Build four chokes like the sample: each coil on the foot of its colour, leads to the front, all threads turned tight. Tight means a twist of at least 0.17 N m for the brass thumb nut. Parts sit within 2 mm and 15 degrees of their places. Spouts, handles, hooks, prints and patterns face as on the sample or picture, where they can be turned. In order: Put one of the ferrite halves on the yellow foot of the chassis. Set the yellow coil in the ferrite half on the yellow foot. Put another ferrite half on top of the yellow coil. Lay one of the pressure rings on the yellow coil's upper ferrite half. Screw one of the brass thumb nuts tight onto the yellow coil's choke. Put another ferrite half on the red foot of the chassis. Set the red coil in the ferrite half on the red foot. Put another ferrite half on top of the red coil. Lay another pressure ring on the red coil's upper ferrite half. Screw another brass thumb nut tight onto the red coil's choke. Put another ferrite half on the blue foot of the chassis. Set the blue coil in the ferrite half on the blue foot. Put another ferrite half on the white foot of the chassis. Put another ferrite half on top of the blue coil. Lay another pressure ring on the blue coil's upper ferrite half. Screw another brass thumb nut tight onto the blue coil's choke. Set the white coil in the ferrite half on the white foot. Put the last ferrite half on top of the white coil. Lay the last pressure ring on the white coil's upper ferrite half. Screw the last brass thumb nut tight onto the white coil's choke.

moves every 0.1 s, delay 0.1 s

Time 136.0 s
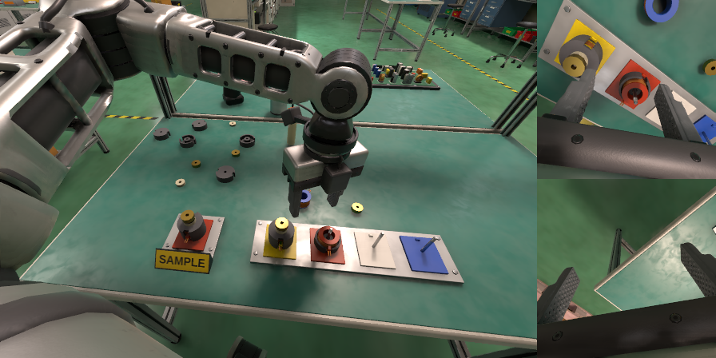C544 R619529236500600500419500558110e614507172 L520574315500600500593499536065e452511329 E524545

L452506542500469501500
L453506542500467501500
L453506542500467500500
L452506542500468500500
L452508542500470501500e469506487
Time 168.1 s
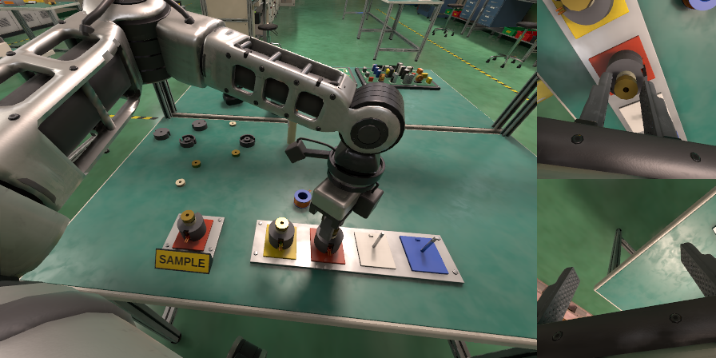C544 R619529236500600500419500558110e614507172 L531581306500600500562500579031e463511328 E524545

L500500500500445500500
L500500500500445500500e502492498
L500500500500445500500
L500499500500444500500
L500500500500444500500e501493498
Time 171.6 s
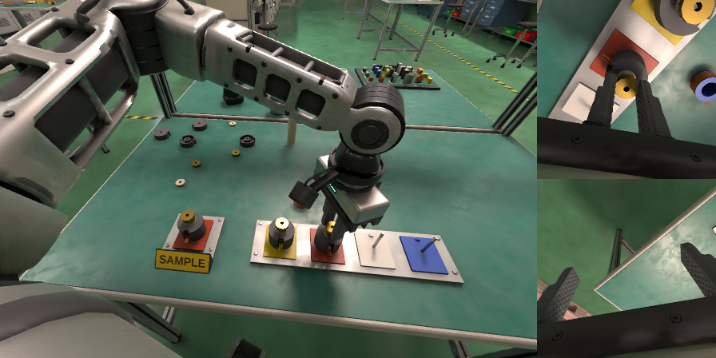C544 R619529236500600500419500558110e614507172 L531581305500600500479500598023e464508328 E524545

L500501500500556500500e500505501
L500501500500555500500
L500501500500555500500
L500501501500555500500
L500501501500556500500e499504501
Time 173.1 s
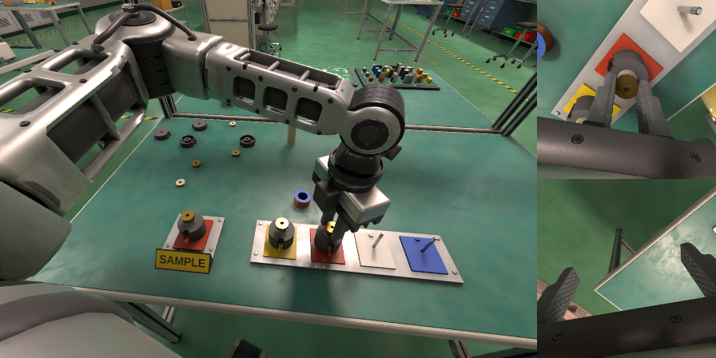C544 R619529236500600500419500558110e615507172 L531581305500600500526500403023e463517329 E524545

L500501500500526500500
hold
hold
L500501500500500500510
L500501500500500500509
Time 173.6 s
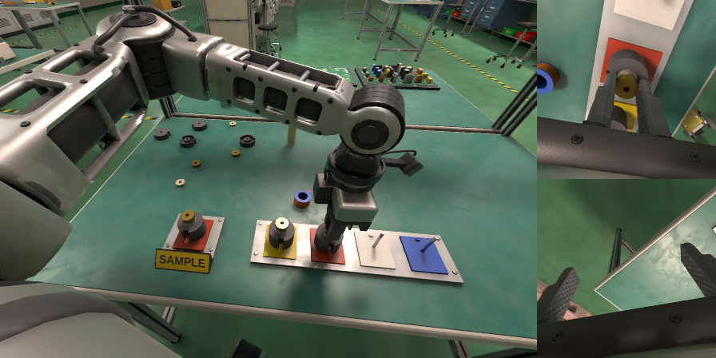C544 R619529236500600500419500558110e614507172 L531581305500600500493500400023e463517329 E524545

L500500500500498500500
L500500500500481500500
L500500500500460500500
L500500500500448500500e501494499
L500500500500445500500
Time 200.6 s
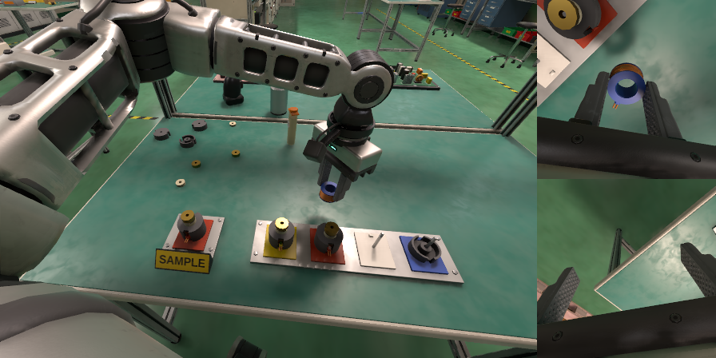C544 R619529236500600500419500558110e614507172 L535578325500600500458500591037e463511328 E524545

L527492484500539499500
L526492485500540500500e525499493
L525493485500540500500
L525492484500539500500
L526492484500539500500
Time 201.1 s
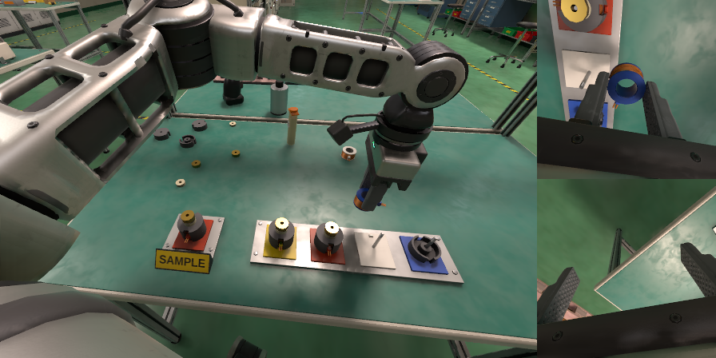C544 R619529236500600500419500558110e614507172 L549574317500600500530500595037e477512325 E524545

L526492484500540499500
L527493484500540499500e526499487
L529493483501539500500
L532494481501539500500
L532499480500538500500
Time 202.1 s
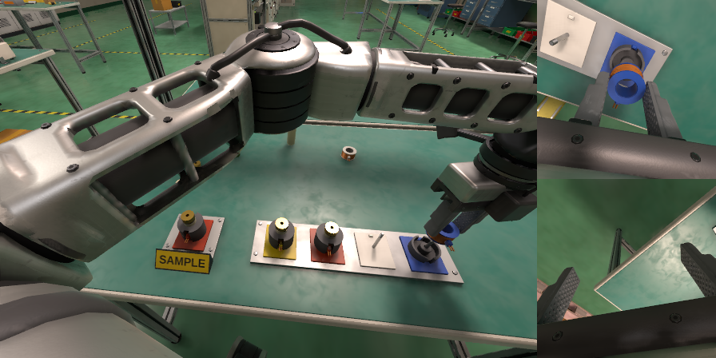C544 R619529236500600500419500558110e614507172 L575575301500600500600500509037e503518310 E524545

L500501500
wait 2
L499500500500501500500
L499501500500502500500
L500503500500503500500
L500504500e499499500
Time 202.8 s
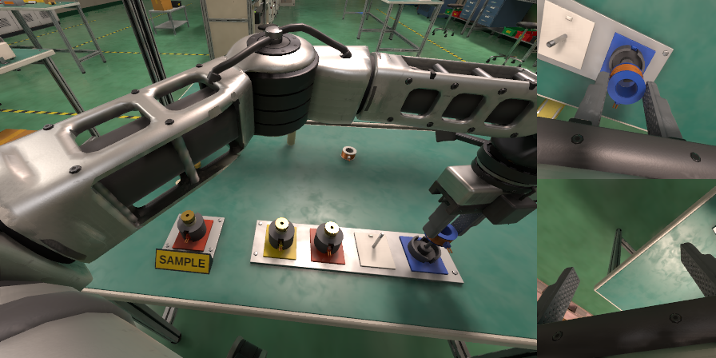C544 R619529236500600500419500558110e614507172 L575576301500600500600500508037e503519310 E524545

L500505500e499499500
L500505500
L500506500
L500505500
L500505500
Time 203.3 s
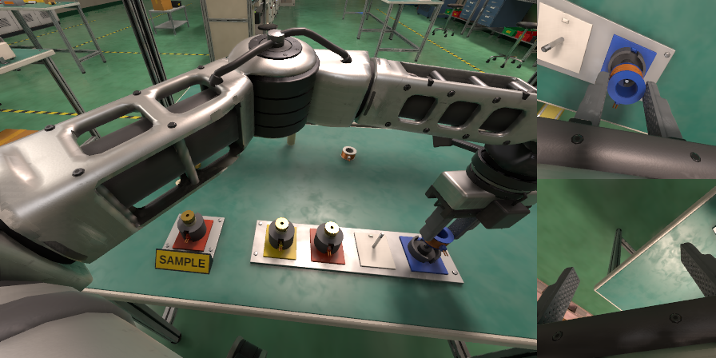C544 R619529236500600500419500558110e614507172 L575579301500600500600500506037e503519310 E524545

L500506500
L500506500
L500505500
L500505500
L500506499
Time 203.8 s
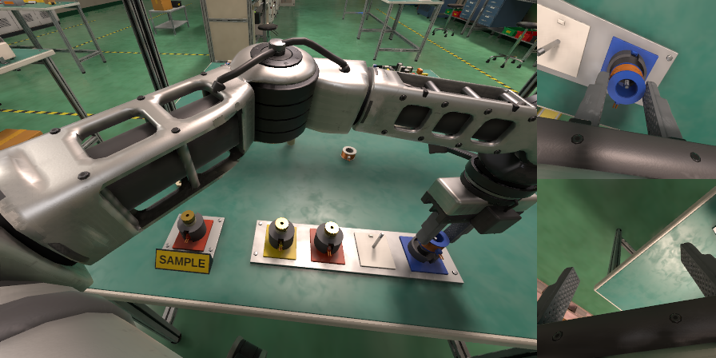C544 R619529236500600500419500558110e614507172 L575582301500600500600500506037e504521310 E524545

L500506499
L500505500
L500505500
L500506500
L500506500
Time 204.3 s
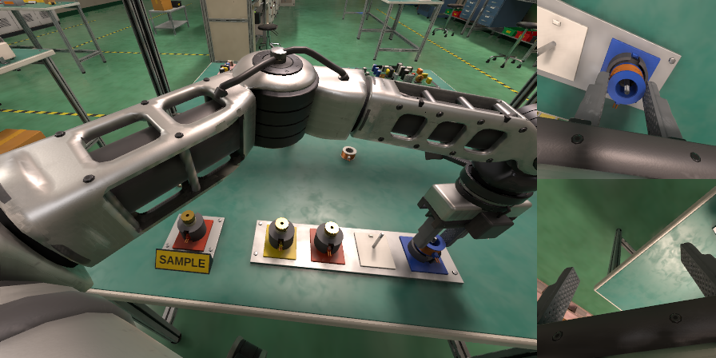C544 R619529236500600500419500558110e614507172 L575585301500600500600500506037e504523310 E524545

L500505500
L500505500
L500505500
L500504500
hold
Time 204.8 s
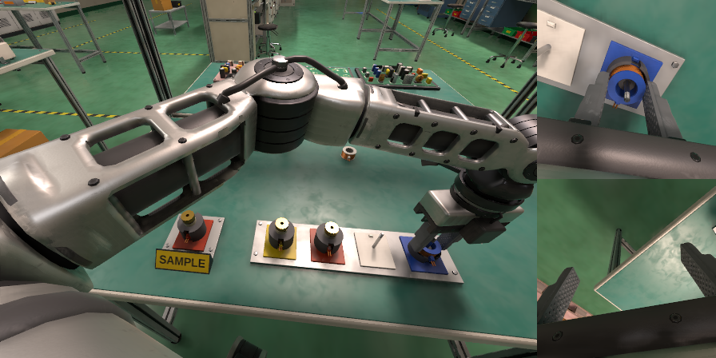C544 R619529236500600500419500558110e614507172 L575588301500600500600500506037e504525310 E524545

hold
L500500500
hold
hold
hold
L500500500500500500512
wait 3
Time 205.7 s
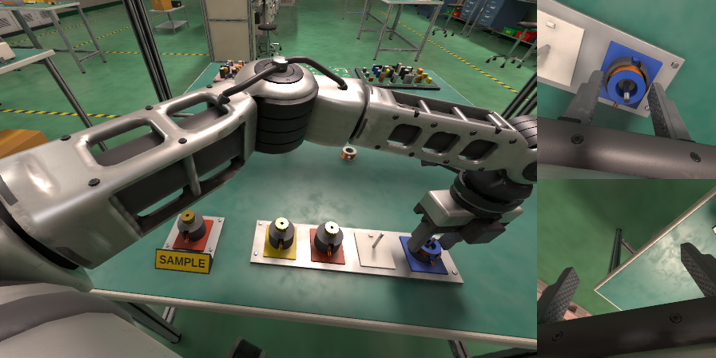C544 R619529236500600500419500558110e614507172 L575588301500600500600500506049e504525310 E524545

L500498500
L500488500
L498478501
L492472505500498500500
L484473512500496500515
L467482522500494500500e467487524
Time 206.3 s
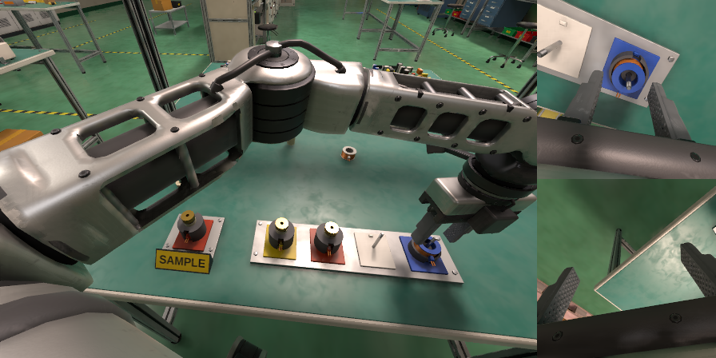C544 R619529236500600500419500558110e614507172 L574580301500600500600500507049e502521311 E524545

L453492531500491500500e452491531
L446499537500488500500e447495530
L446502537499487500500e445498525
L446503537499486501500e445498519
L445504537500485501500
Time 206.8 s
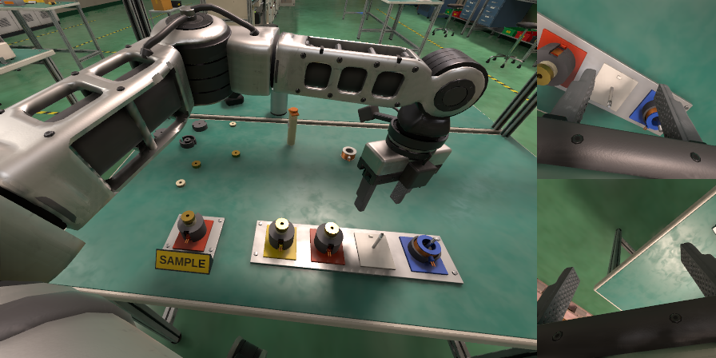C544 R619529236500600500419500558110e614507172 L550576318501600500597499525064e478517325 E524545

L445503537500484501500
L446503537500483501500
L446503537500483500500e449501501
L446503536500483500500e450499497
L446502536500483501500
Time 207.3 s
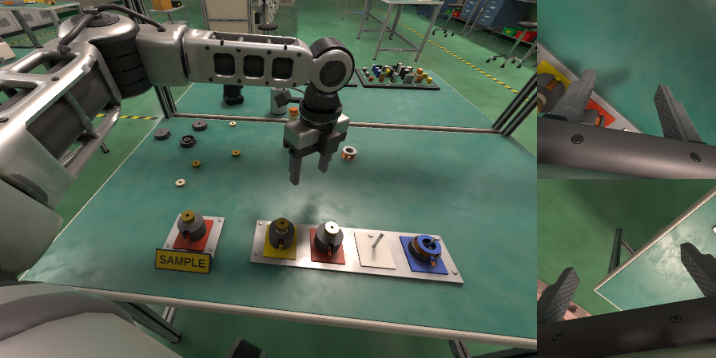C544 R619529236500600500419500558110e614507172 L521577338501600500585499553064e449517330 E524545

L446502537500482501500
L446503537500482500500
L446503537500482500500
L446503536500483501500e472503490
L446503536500484501500e476502490
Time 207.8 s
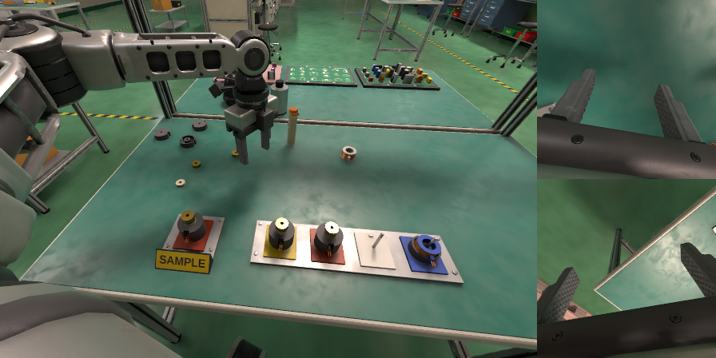C544 R619529236500600500419500558110e614507172 L495578356501600500566500576064e427520326 E524545

L446503537500484500500e482501492
L446503537500485500500
L447502537501486500500
L447503537501487500500
L447505536500488501500
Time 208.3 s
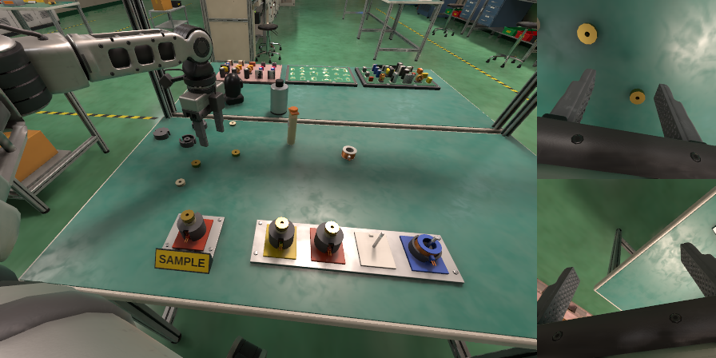C544 R619528236500600500419500558110e614507172 L463579378501600500538500592064e417521322 E524545

L451509533500490501500e509503505
L466513524501493500500
L480514514501496500500
L492510506
hold
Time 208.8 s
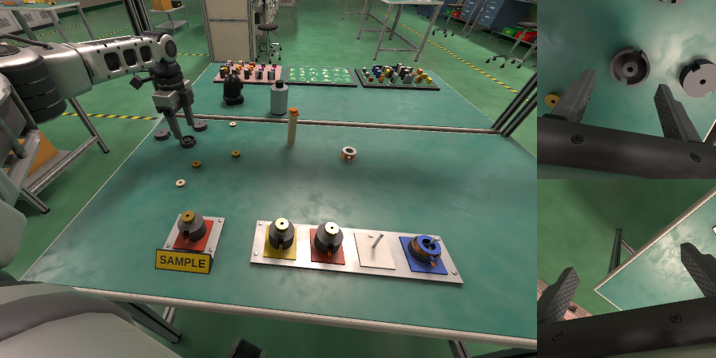C544 R619529236500600500419500558110e614507172 L441585392501600500522500597064e420524323 E524545

hold
hold
hold
L501501500
L501510501
L501520501
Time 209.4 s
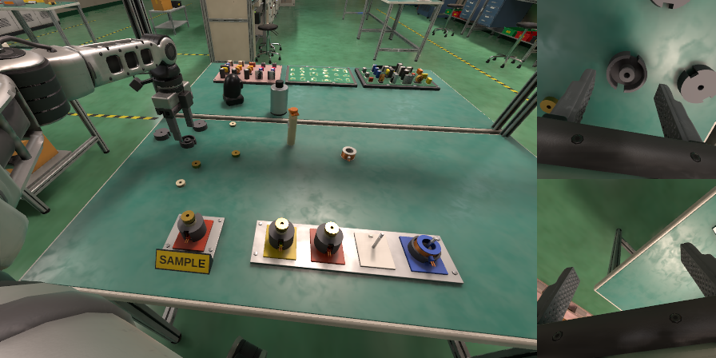C544 R619529236500600500419500558110e614507172 L440586393500600500522500597064e421525324 E524545

L500521500
L500515500
L501508500
L501504500500500500480
hold
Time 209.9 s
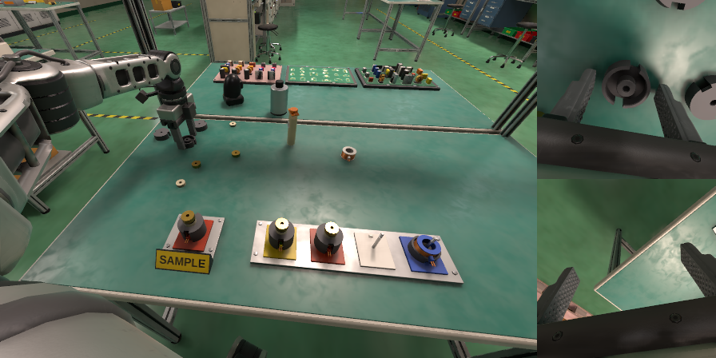C544 R619529236500600500419500558110e614507172 L441594393500600500522500597064e422529324 E524545

hold
hold
L500498500
L501490499500501500500
L505482496500502500500
L519478485500505500500
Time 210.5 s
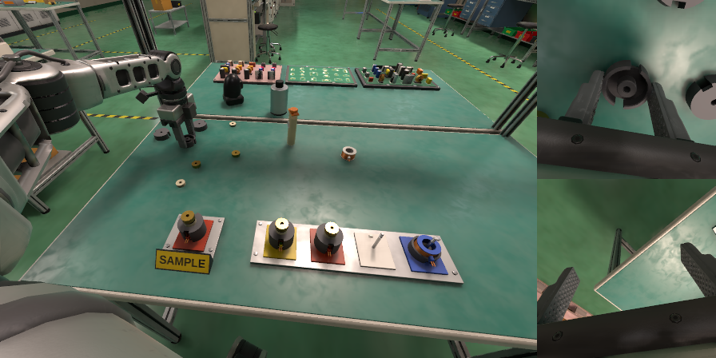C544 R619529236500600500419500558110e614507172 L441594393500600500522500597048e421528324 E524545

L534478473500508500500e485486492
L544484465500511500500e488489494
L549490461499513500500e494493496
L550493460499515500500e500496500
L550493460499517500500e506495503
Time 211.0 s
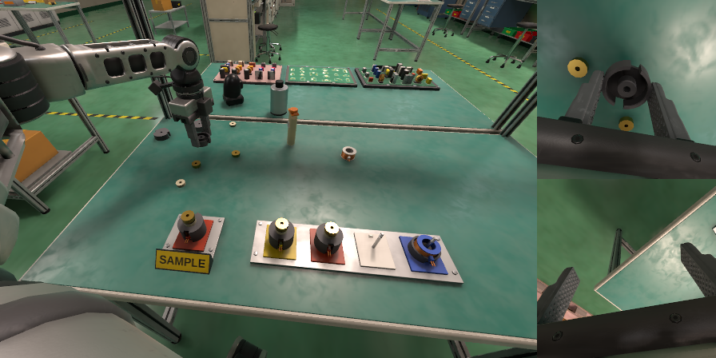C544 R619529236500600500419500558110e614507172 L459584379500600500538500592048e416522321 E524545

L551493460500518500500e510494505
L551493460500519500500e516495508
L551493460499519499500e519496509
L551493460499520499500e524494510
L550494460500520500500
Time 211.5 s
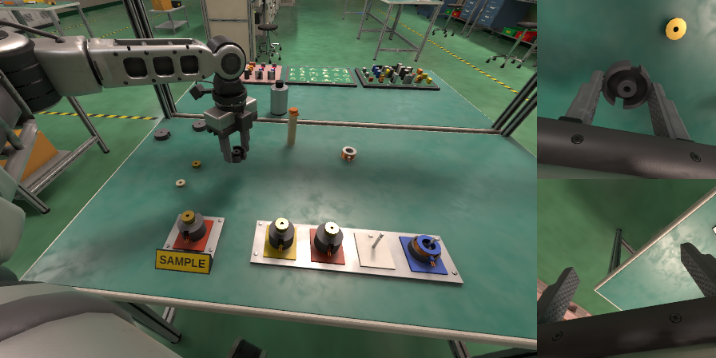C544 R619529236500600500419500558110e614507172 L486580357500600500567500574048e422520324 E524545

L550493460500520500500
L550493460499520500500
L550493461499520500500
L550493461500519500500e546494506
L550493461500518499500e550491502
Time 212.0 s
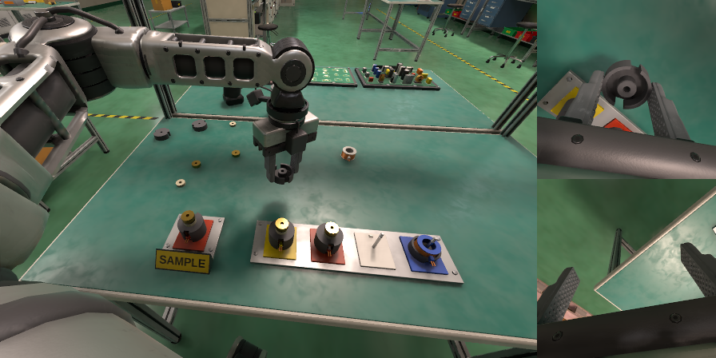C544 R619529236500600500419500558110e614507172 L513577335499600500590501544048e441518329 E524545

L551493460500517499500
L550494460500516500500
L550494461500514500500
L548497462500513499500e552498487
L540505468500510499500e542501487
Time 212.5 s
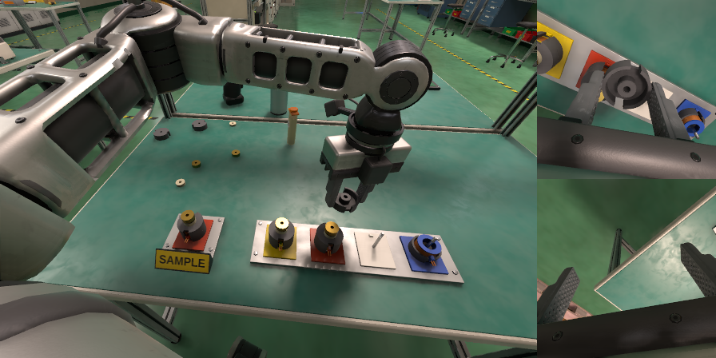C544 R619529236500600500419500558110e614507172 L540573313499600500599501515048e470515328 E524545

L528511478500507499500e531505489
L515513489
L504509497
L500504500
hold
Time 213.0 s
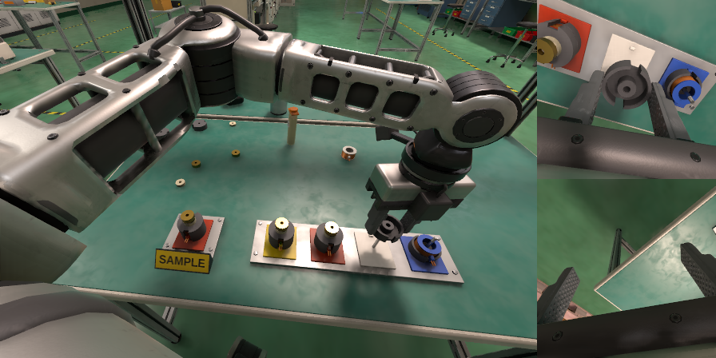C544 R619529236500600500419500558110e614507172 L553577303500600500600500504048e484517323 E524545

hold
hold
L500501500
L500503499
L500505499
L500505500
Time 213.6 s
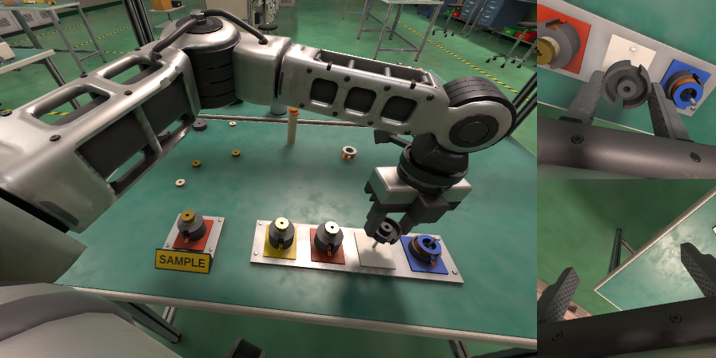C544 R619529236500600500419500558110e614507172 L553579303500600500600500504048e484517323 E524545

L500505500
L500505500
L500506500
L500506500
L500505500
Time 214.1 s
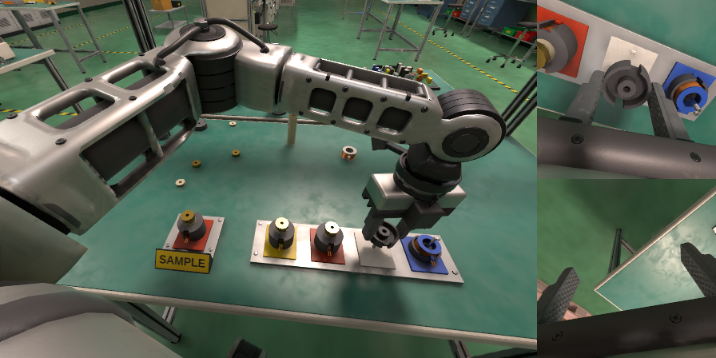C544 R619529236500600500419500558110e614507172 L553582303500600500600500504048e484519323 E524545

L500505500
L500506500
L500506500
L500505500
L500505500
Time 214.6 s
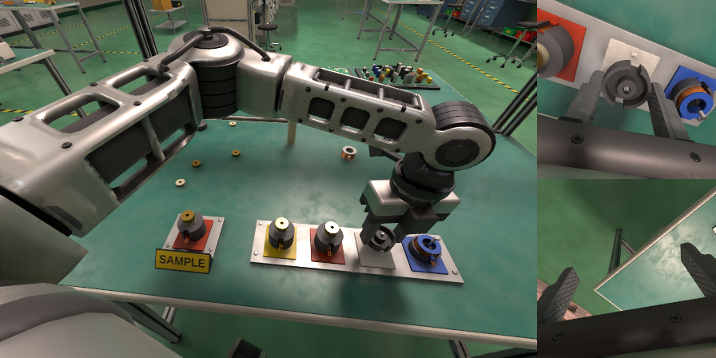C544 R619529236500600500419500558110e614507172 L553585303500600500600500504048e484521323 E524545

L500505500
L500506500
L500506500
L500505500
L500505500
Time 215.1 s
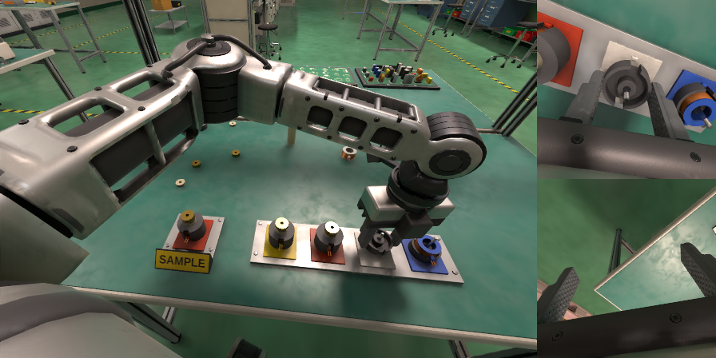C544 R619529236500600500419500558110e614507172 L553588303500600500600500504048e484523323 E524545

L500505500
L500506500
L500506500
L500505500
hold
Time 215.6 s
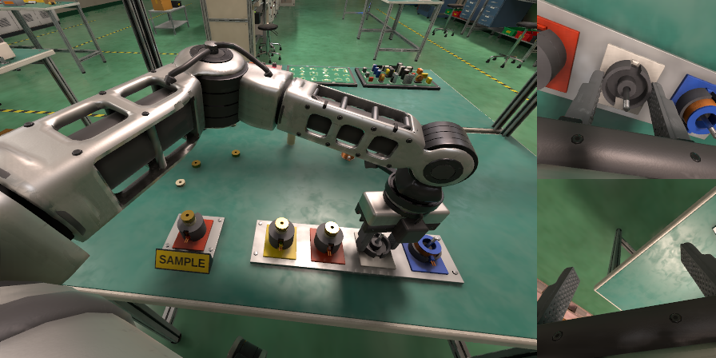C544 R619529236500600500419500558110e614507172 L553591303500600500600500504048e484524323 E524545

L500502500
hold
hold
L500500500
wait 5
L500500500500500500511
hold
hold
hold
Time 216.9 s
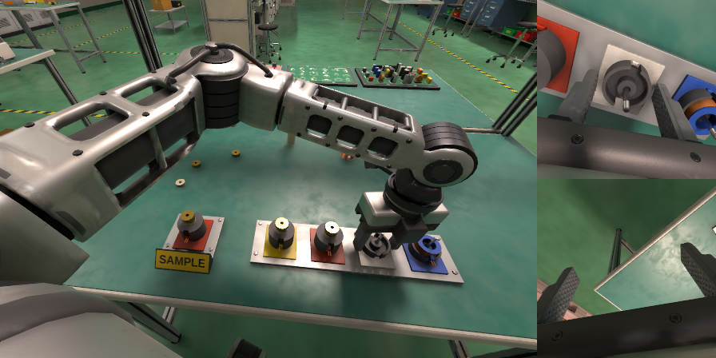C544 R619529236500600500419500558110e614507172 L553591303500600500600500504059e485525323 E524545

L500495500
L500487500
L500477500
L500467500
L500460500
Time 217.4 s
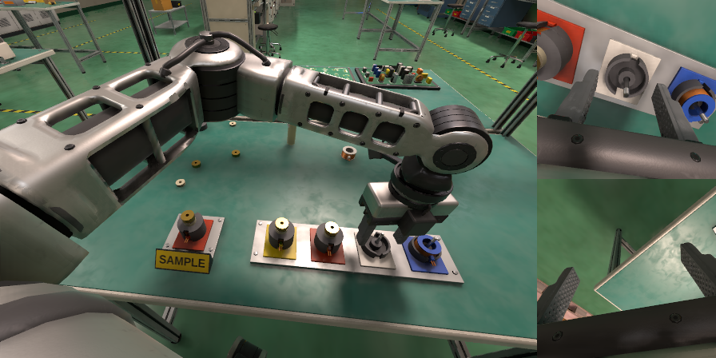C544 R619529236500600500419500558110e614507172 L553584303500600500600500504059e484522323 E524545

L500459500
L500459500e498477497
L500459500e499477496
L500459500e500479495
L500460500e501480494
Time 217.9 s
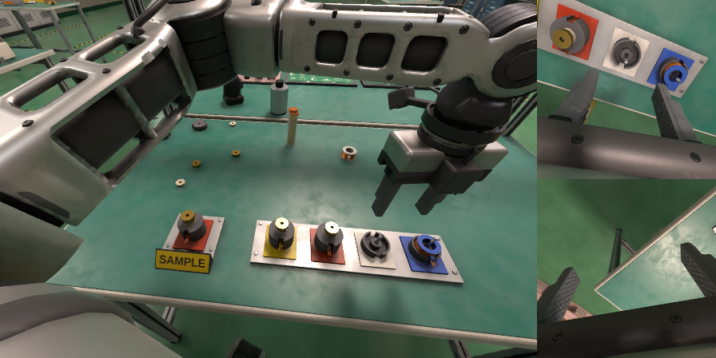C544 R619529236500600500419500558110e614507172 L553562303500600500600500504059e483511322 E524545

L500460500
L500459500
L500464500
L500472500
L500483500
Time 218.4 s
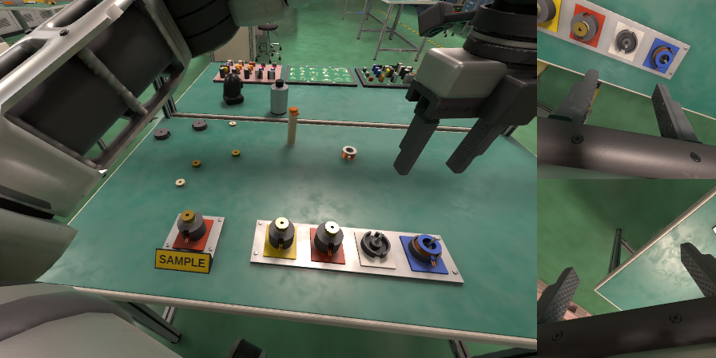C544 R619528236500600500419500558110e614507172 L553542303500600500600500504059e484501319 E524545

L500493500
hold
hold
B500500499
B500500492
B501500480
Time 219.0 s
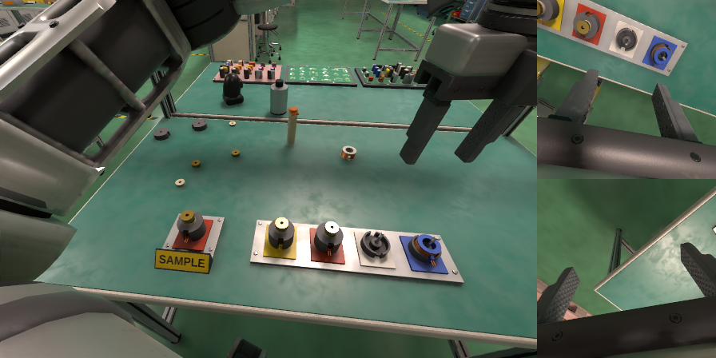C544 R619528236500600500419500558110e614507172 L553538303500600500600500504059e484499318 E524545

L501500500 B503500465
R501500499 B504500451
B504500441
R500500499 L501500499 B504500433
B505499428
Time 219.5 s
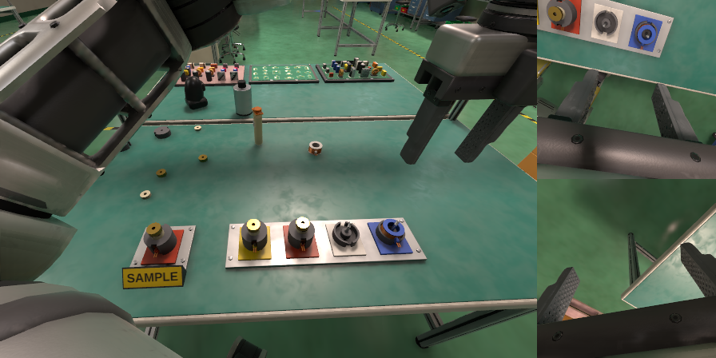C544 R619528236500600500419500558110e614507172 L553538303500600500600500504059e484499318 E524545

R500500499 B505499426
B505500428
L500500499500501500500 B504500433
L499500500 B504500441
B503500452
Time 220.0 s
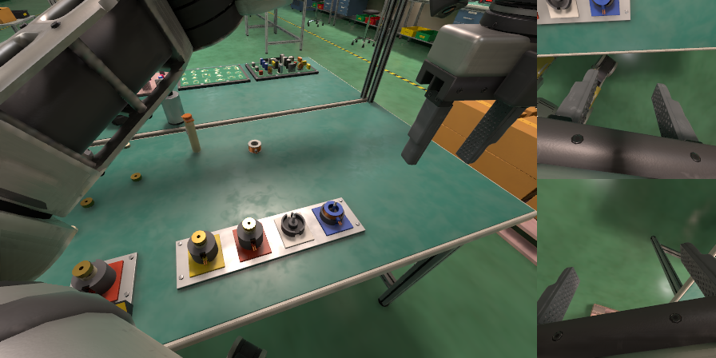C544 R619528235500600500419500558110e615507174 L553538303500600500600500503059e482499317 E524545

R500500501 B502500464
R499500501 L499500500500499500500 B501500479
hold
R500500502 L499500501
hold
